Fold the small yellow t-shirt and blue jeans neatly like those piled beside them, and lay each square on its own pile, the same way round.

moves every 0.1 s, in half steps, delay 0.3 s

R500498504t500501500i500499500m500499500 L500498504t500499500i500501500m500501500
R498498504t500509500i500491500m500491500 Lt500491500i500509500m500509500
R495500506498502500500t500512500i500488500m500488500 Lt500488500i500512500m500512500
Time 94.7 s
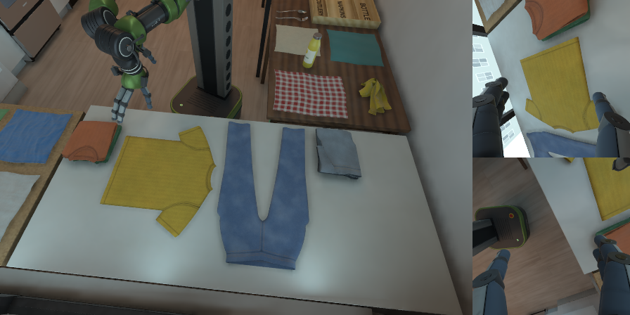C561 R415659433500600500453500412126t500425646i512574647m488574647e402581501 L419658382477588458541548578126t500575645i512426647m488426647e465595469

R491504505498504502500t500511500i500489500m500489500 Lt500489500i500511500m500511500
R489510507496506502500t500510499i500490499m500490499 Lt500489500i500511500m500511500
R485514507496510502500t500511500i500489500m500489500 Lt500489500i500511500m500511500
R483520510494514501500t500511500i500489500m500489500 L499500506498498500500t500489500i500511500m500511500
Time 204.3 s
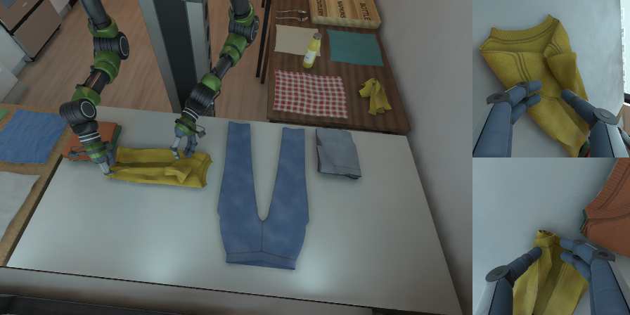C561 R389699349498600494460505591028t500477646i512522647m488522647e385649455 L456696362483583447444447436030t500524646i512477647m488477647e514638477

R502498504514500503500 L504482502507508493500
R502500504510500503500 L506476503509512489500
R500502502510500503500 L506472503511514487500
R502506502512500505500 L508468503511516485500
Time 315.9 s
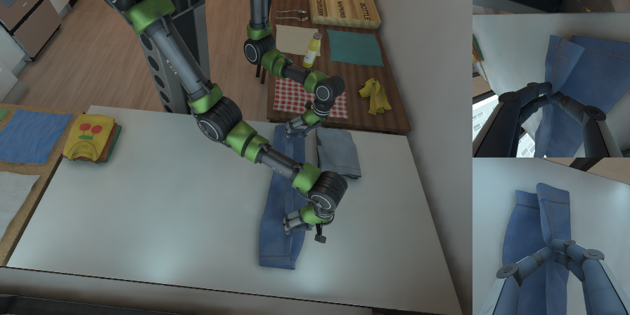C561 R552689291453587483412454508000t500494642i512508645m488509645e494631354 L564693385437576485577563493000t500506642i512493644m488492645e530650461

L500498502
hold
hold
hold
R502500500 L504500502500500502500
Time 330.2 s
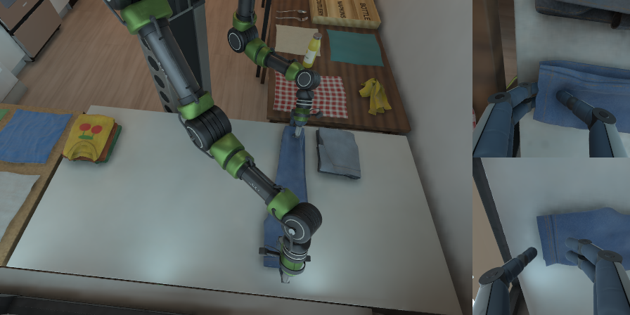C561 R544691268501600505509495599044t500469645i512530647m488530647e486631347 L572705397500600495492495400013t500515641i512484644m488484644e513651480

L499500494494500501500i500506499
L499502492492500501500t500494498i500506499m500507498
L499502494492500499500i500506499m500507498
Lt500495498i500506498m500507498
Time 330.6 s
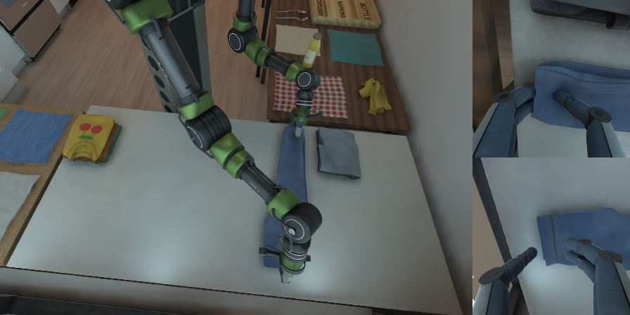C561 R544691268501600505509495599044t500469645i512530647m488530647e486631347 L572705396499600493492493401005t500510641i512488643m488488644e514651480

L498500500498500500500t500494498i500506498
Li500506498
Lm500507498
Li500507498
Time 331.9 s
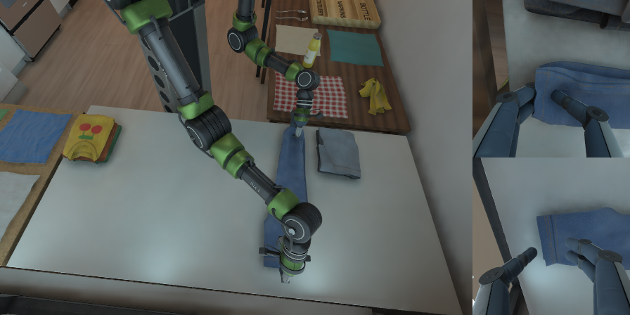C561 R544691268501600505509495599044t500469645i512530647m488530647e486631347 L572705394499599489492489401000t500508641i512491644m488491645e513651480

L497458486500500500500
L496456480504500500500i500508497m500508497
L496456474506500501500
L495460467510500499500
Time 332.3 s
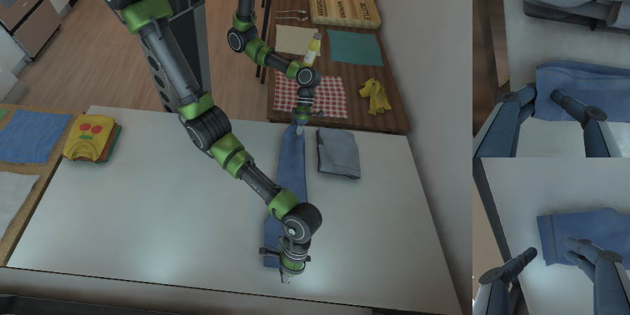C561 R544691268501600505509495599044t500469645i512530647m488530647e486631347 L572701393499599487492487401000t500507642i512492645m488492645e513651480

L495462463514500499500t500492497m500509497
L495468463516500500500
L496470461518500500500
L494476461520500498500i500508497
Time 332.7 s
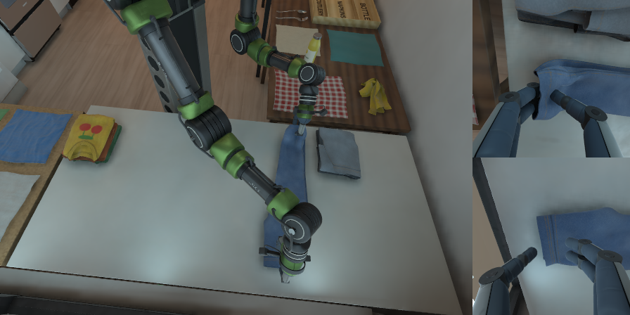C561 R544691268501600505509495599044t500469645i512530647m488530647e486631347 L571694389499600490492490401000t500507642i512493645m488492645e517651477

L494482461522500498500t500492496m500509496
L493488463522500498500
L495492465522500498500t500491496
L495494467520500498500
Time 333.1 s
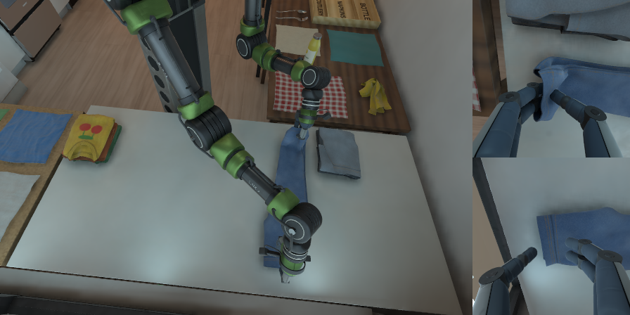C561 R544691268501600505509495599044t500469645i512530647m488530647e486631347 L570689383500600501492501400000t500506642i512493645m488492645e523651469

L497496470520500498500
L496496474516500500500i500509496m500510496
L496496478514500499500
L497496486510500499500
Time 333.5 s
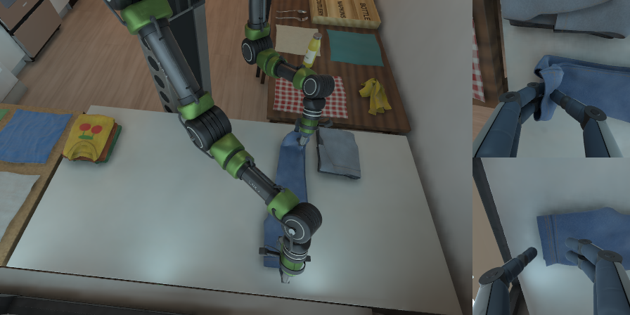C561 R544691268501600505509495599044t500469645i512530647m488530647e486631347 L570687377501599514492514401000t500506642i512493645m488492645e528650459

hold
L498498498
hold
hold
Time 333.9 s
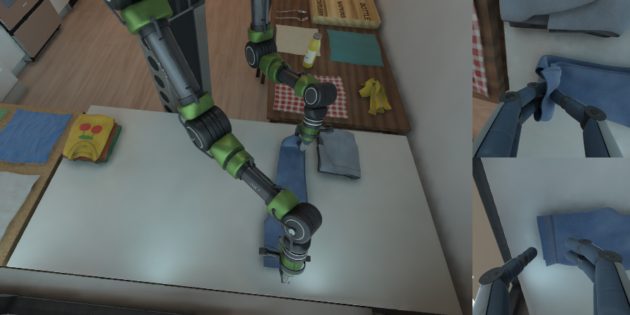C561 R544691268501600505509495599044t500469645i512530647m488530647e486631347 L569687373502597523492523403000t500506642i512493645m488492646e531648452

L498500496504500500500
L499502488508500499500
L498504480514500499500
L496506474516500500500
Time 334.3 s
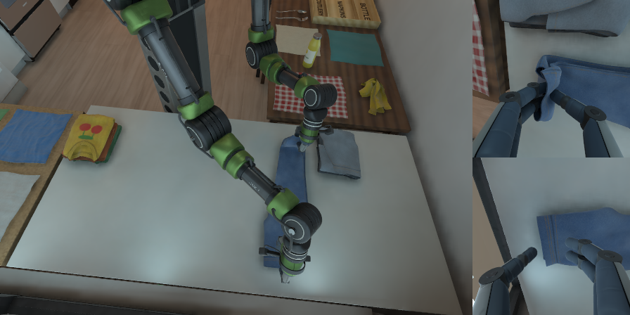C561 R544691268501600505509495599044t500469645i512530647m488530647e486631347 L569687372502597524492524403000t500506642i512493645m488492646e531648451

L495506469518500498500
L495508467520500498500
L495510467522500498500
L495514465524500498500
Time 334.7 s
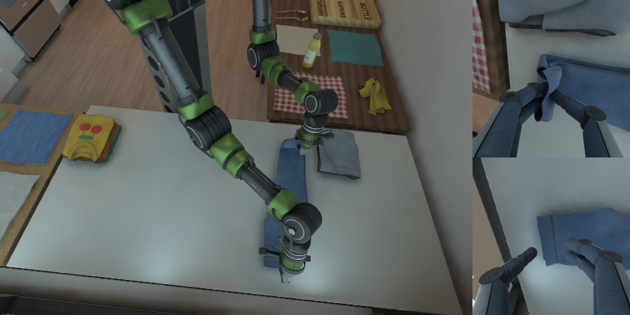C561 R544691268501600505509495599044t500469645i512530647m488530647e486631347 L569687370502596529492530405000t500506642i512493645m488492646e533646446

L495518465524500498500
L495520465524500498500
L495522467522500498500
L495524469520502498500
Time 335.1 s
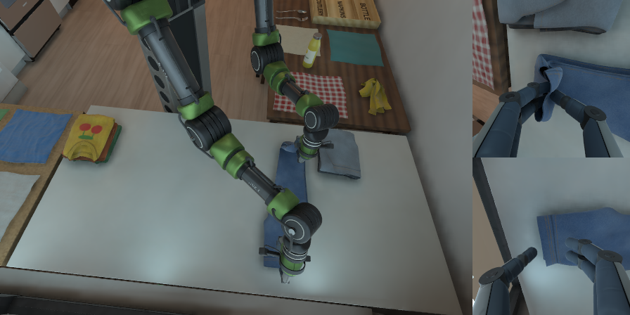C561 R544691268501600505509495599044t500469645i512530647m488530647e486631347 L568689364503590543493543410000t500506642i512493645m488492646e535642435

L496526474516502498500
L498524480514500497500
L498522484512500499500
L497518488510500499500
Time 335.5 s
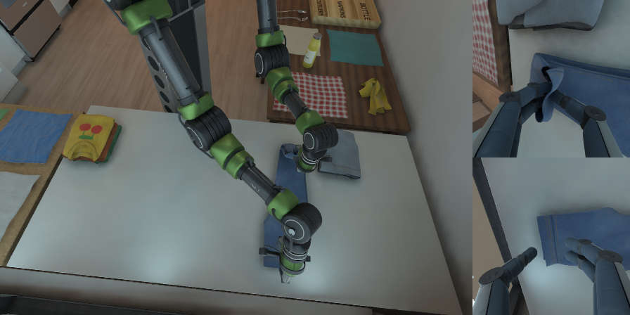C561 R544691268501600505509495599044t500469645i512530647m488530647e486631347 L567693358504583555493555417000t500506642i512493645m488492646e537635424

L499512494
hold
hold
hold
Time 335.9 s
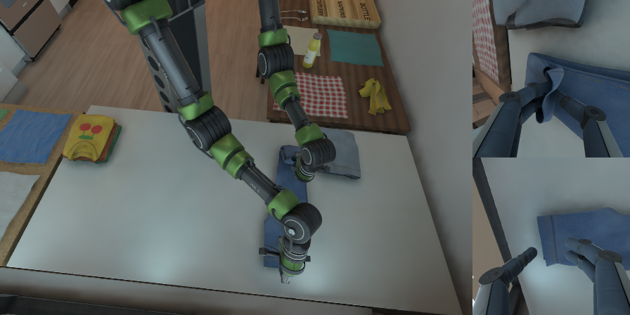C561 R544691268501600505509495599044t500469645i512530647m488530647e486631347 L567697355505578562493562422000t500506642i512493645m488492646e539628415

hold
hold
hold
L502498504
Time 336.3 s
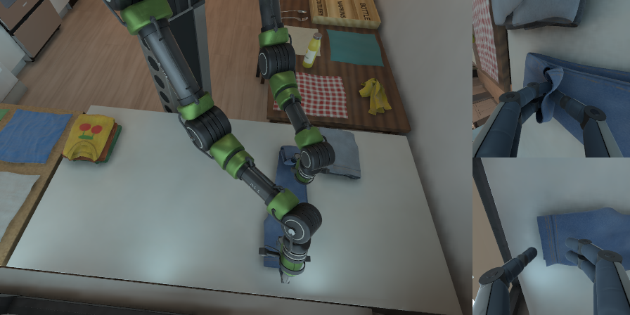C561 R544691268501600505509495599044t500469645i512530647m488530647e486631347 L567698354505577563493563423000t500506642i512493645m488492646e539627414

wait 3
L498500500494500501500
L498502496488500501500t500496499i500505498m500506498
L498500496476500502500t500506502i500496500m500496500
L500496496466500503500t500510503i500493501m500493500
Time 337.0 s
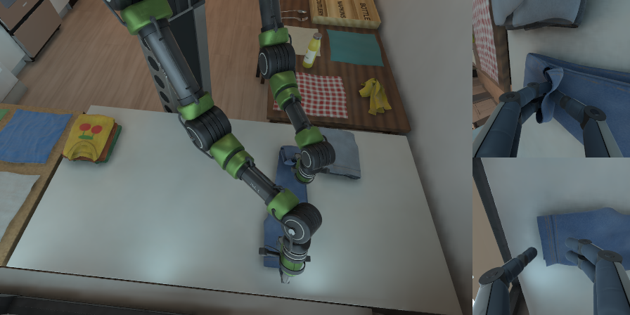C561 R544691268501600505509495599044t500469645i512530647m488530647e486631347 L567698354505578563493563423000t500506642i512493645m488492646e539627414

L500492500459500504500t500516503i500486502m500486501
L500492500455500504500t500509502i500493501m500493501
L498492498453500504500t500511501i500489501m500490501
L498494498453500504500t500504500i500496500m500496500
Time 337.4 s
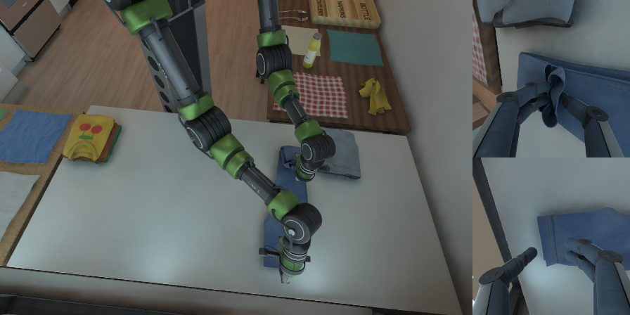C561 R544691268501600505509495599044t500469645i512530647m488530647e486631347 L567698353504586551492551414007t500513644i512488646m488488646e538632420

L498494500453500504500t500508500i500492500m500492500
L500494502453500504500t500502500i500497500m500496500
L502494504451498503500t500507500i500492500m500492500
L499492506451500503500t500503500i500496500m500496500
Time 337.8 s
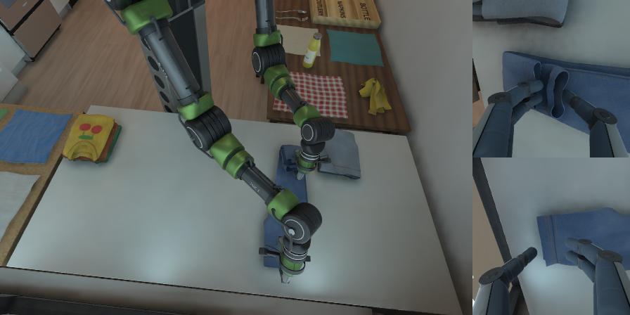C561 R544691268501600505509495599044t500469645i512530647m488530647e486631347 L567698351502596526491526404028t500524646i512478647m488478647e535640433

L501492508453500504500t500506500i500493500m500494500
L499490510457500504500m500496500
L501492512464500503500
L499492512472500501500
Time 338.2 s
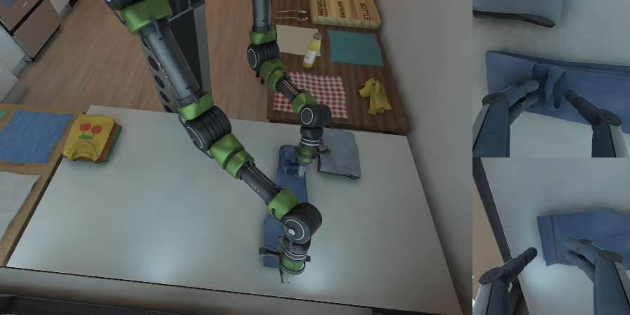C561 R544691268501600505509495599044t500469645i512530647m488530647e486631347 L567697351500600499491499400040t500529646i512472647m488472647e532646446

L501494508482500500500t500501500
hold
hold
L500500502
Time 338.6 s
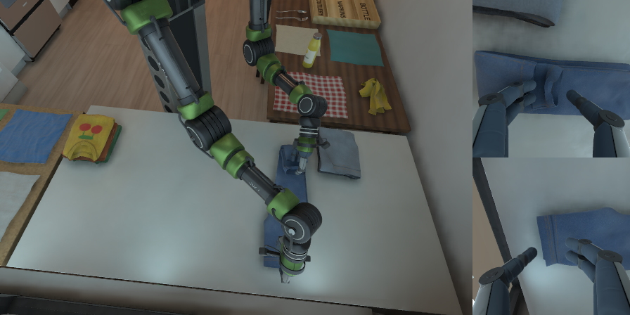C561 R544691268501600505509495599044t500469645i512530647m488530647e486631347 L567696352498598480491480402047t500533646i512468647m488469647e528649457

hold
hold
L499508510494500501500
L498516518488500501500
L498522522484500502500
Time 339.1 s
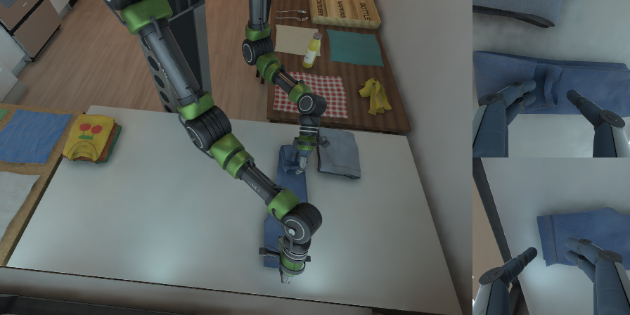C561 R544691268501600505509495599044t500469645i512530647m488530647e486631347 L567695352498597476491476403048t500533646i512468647m488468647e528650458

L498520520484500500500
L499518512488498501500
L500514504
L499508492
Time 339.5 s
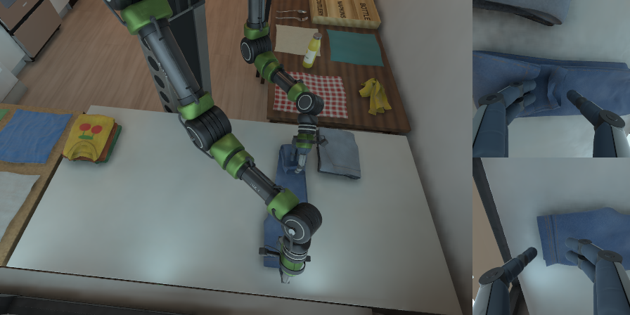C561 R544691268501600505509495599044t500469645i512530647m488530647e486631347 L567698354497595470491470405048t500533646i512468647m488468647e526650462

L498504482
L497500472
L497500468
L495500465m500499500
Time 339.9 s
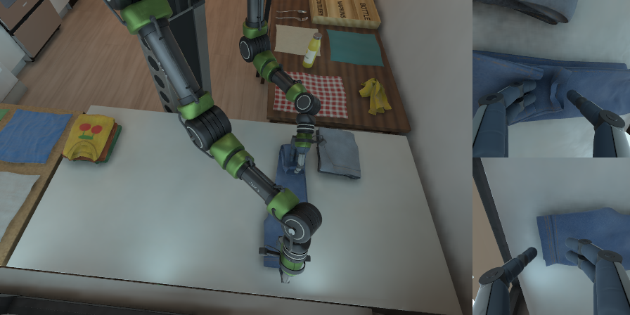C561 R544691268501600505509495599044t500469645i512530647m488530647e486631347 L567700354497594466492466406047t500533646i512468647m488468647e525651464

L495500467
L497494470
L498490474
L499490472
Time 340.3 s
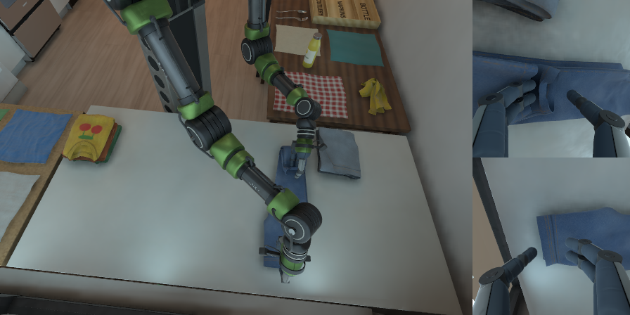C561 R544691268501600505509495599044t500469645i512530647m488530647e486631347 L567700349497594467492467406048t500533646i512468647m488468647e527650460

L497496470
L495500469
L495502469
L496500474
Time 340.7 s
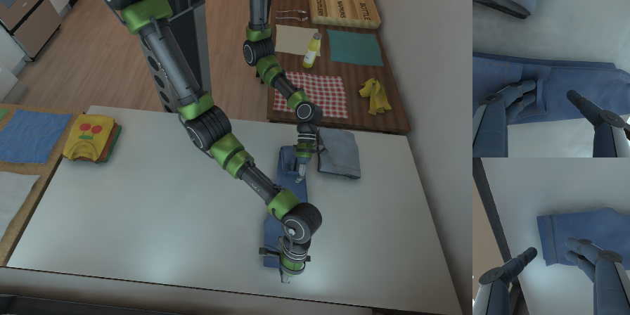C561 R544691268501600505509495599044t500469645i512530647m488530647e486631347 L566699344497594467492466406048t500533646i512468647m488468647e529649456

L498494476
L498484482m500501500
L497472486
L499462492
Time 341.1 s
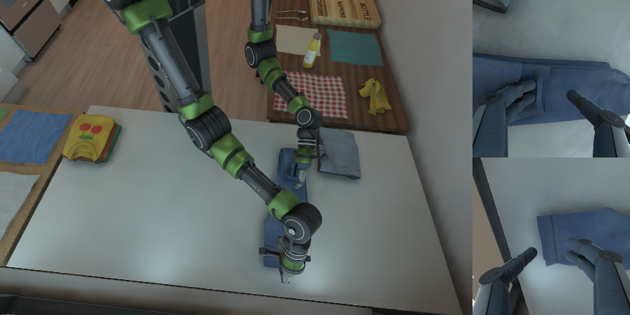C561 R544691268501600505509495599044t500469645i512530647m488530647e486631347 L566700339497594467492466406048t500533646i512467647m488467647e530648452

L498460496
L500472502
L500484502
hold
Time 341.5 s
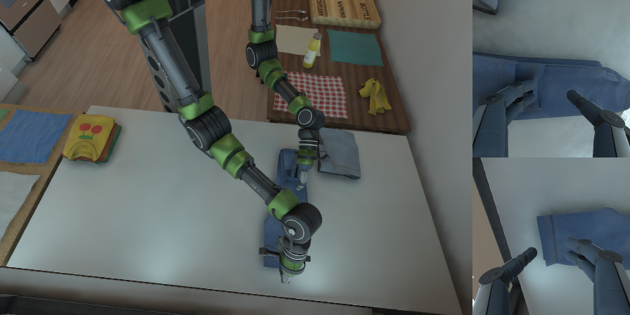C561 R544691268501600505509495599044t500469645i512530647m488530647e486631347 L565695336497594466492466406048t500533646i512467647m488468647e531647450

hold
hold
L504482522496502500500
L512468547492502501500
L524466583486500501500
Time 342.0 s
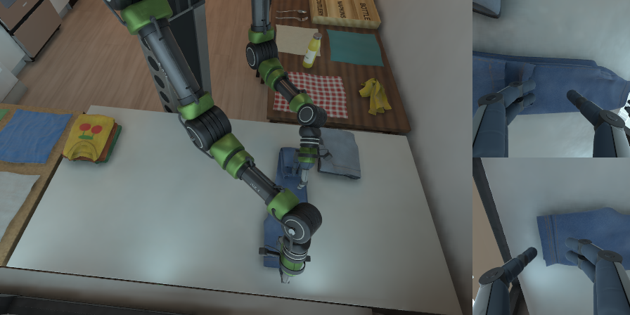C561 R544691268501600505509495599044t500469645i512530647m488530647e486631347 L565693336497594466492466406048t500533646i512468647m488468647e531647449

L534474608484500500500
L535494620482500500500
L532514611484500502500
L522538584488500501500
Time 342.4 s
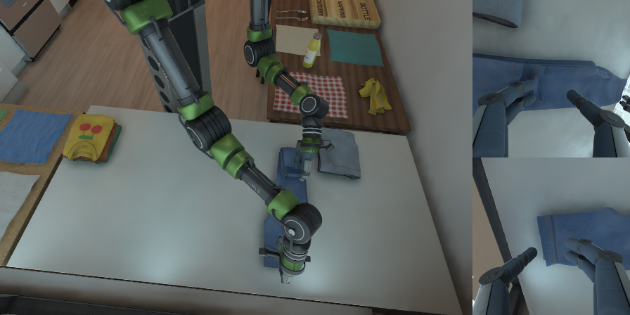C561 R544691268501600505509495599044t500469645i512530647m488530647e486631347 L568688344497592462492461408048t500533646i512468647m488468647e529649455

L513552553
L505558529
L501554512
L499538506
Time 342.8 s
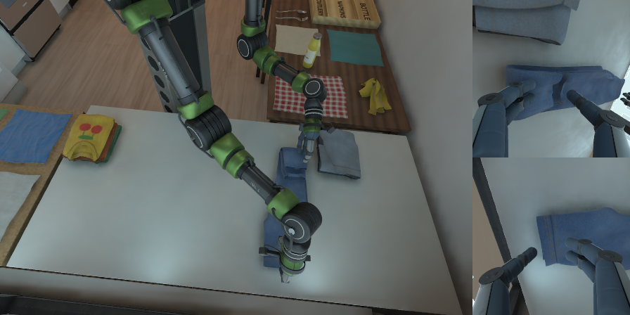C561 R544691268501600505509495599044t500469645i512530647m488530647e486631347 L573690360496589454492454412048t500533646i512468647m488468647e523651469

L498516502
L498486502m500498500
L492464501
L476452502m500497501
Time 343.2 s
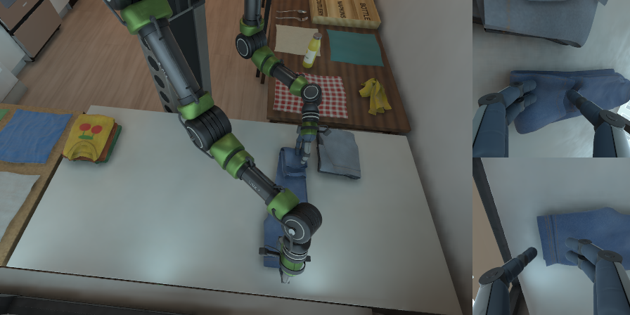C561 R544691268501600505509495599044t500469645i512530647m488530647e486631347 L574699363496588453492453412047t500533646i512468647m488470646e522651471

L455456504
L437480506m500499500
L429508507m500501500
L445534507
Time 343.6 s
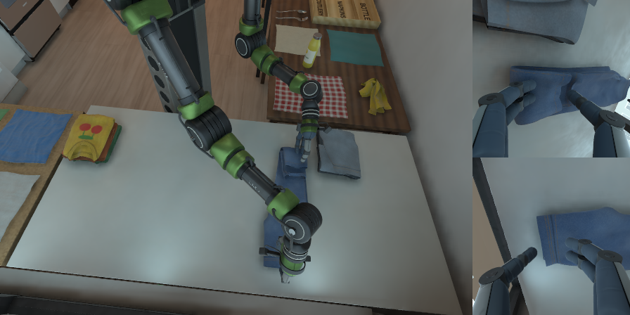C561 R544691268501600505509495599044t500469645i512530647m488530647e486631347 L572694363496588453492453412048t500533646i512468647m488468647e521651472

L467550505
L486542503
L494520501
L498484502
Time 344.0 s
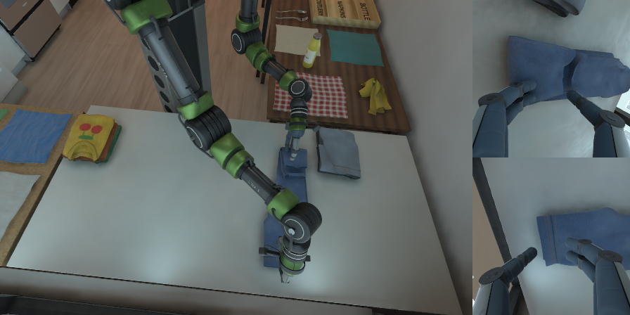C561 R544691268501600505509495599044t500469645i512530647m488530647e486631347 L562696364496588453492453412048t500533646i512468647m488468647e517651477

L498458502m500499500
L498458502
hold
hold
